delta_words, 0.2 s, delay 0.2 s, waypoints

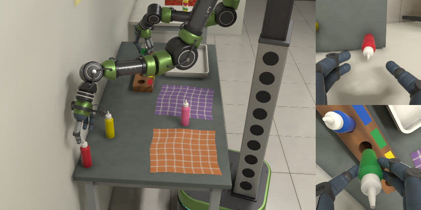R -75 884 1763, 0 100 -1, 83 -1 -56, 27, tips 0 -22 145, 12 23 147, -12 22 146. L -273 859 1052, -11 99 3, -24 0 -97, 60, tips 0 39 145, 12 -38 147, -12 -38 147. Base. Camera 1022, 0 57 82, 100 0 0

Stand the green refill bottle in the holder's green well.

R right 3 down 10 away 12 tipaway 0 close 15t500514496i500488497m500489496 L right 0 tipaway 0t500500500i500500500m500500500 B500500500
